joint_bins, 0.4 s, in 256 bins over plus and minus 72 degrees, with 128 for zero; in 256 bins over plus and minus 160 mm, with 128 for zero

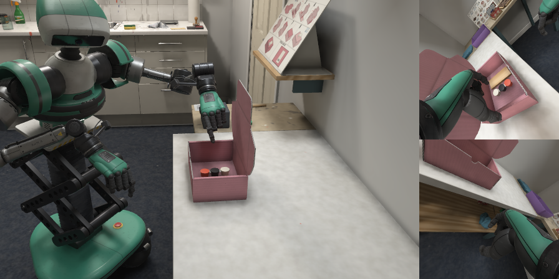R joints 30 64 -21 136 39 -76 46, 490 -222 810, 9 0 -100, 99 8 9, 32, tips 15 15 125, 15 79 125, 7 44 74, -10 40 66, -21 39 59. L joints 84 33 -53 92 68 -70 -8, 637 57 917, 19 -2 -98, -58 80 -13, 53, tips 15 0 125, 15 -92 125, 6 -43 74, -10 -40 66, -22 -39 59. Torso joints 141. Base. Camera 1152 -879 1415, -44 79 -43, 87 49 1

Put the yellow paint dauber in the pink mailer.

128 128 128 128 128 128 128 86 128 128 128 128 128 128 128 128 128 128 128 128 128 128 128 118 158 136 153 138 129 126 74 129 117 114 129 141 116 128 128 128 128 128 128 128 128 128 129 128 128 128
